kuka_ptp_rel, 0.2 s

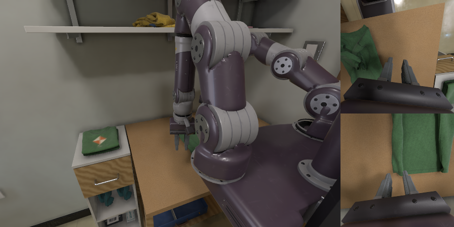R joints -10 59 0 78 0 43 9, 553 -107 880, 0 0 -100, -2 100 0, 31. L joints -3 21 16 140 -1 3 -16, 291 179 911, 0 0 -100, 34 94 0, 27. Torso joints 724. Base. Camera -170 399 1322, 83 -31 -46, -35 -94 0

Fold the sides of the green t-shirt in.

R: PTP_REL {A1 0.12, A2 1.16, A3 0.18, A4 -0.69, A5 0.02, A6 -0.55, A7 0.13}
L: PTP_REL {A1 0.00, A2 1.31, A3 0.46, A4 -0.42, A5 -0.07, A6 -1.33, A7 0.07}
SET_torso({t1 6.2})
